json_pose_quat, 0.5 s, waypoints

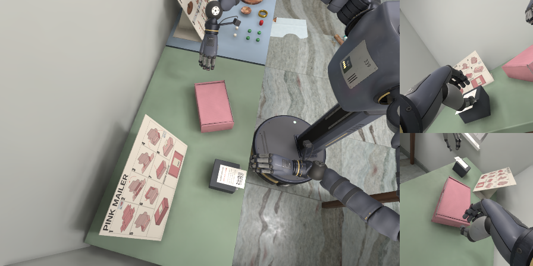R 597 -216 168, 1 3 -100, 20 98 4, 18, tips 16 34 123, 21 66 125, 4 67 125, -12 71 122, -28 72 109. L 452 257 137, 70 -18 -69, -68 12 -73, 31, tips 15 -24 124, 21 -70 125, 4 -70 125, -12 -70 122, -28 -73 109. Base. Camera 696 470 973, -3 -38 -92, -100 6 1
{"right": {"position": [0.597, -0.216, 0.168], "rotation": [0.001, 0.102, 0.995, 0.018], "gripper": 0.018, "thumb": [0.016, 0.034, 0.123], "index": [0.021, 0.066, 0.125], "middle": [0.004, 0.067, 0.125], "ring": [-0.012, 0.071, 0.122], "little": [-0.028, 0.072, 0.109]}, "left": {"position": [0.452, 0.257, 0.137], "rotation": [0.236, -0.582, 0.711, -0.317], "gripper": 0.031, "thumb": [0.015, -0.024, 0.124], "index": [0.021, -0.070, 0.125], "middle": [0.004, -0.070, 0.125], "ring": [-0.012, -0.070, 0.122], "little": [-0.028, -0.073, 0.109]}, "base": [0.000, 0.000, 0.000]}

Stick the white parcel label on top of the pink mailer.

{"right": {"rotation": [0.001, 0.102, 0.995, 0.017], "gripper": 0.031, "thumb": [0.015, 0.023, 0.125], "index": [0.021, 0.070, 0.125], "middle": [0.004, 0.070, 0.125]}, "left": {"position": [0.424, 0.331, 0.120], "rotation": [0.287, -0.526, 0.701, -0.387], "middle": [0.004, -0.070, 0.126], "ring": [-0.013, -0.071, 0.122], "little": [-0.028, -0.072, 0.109]}}
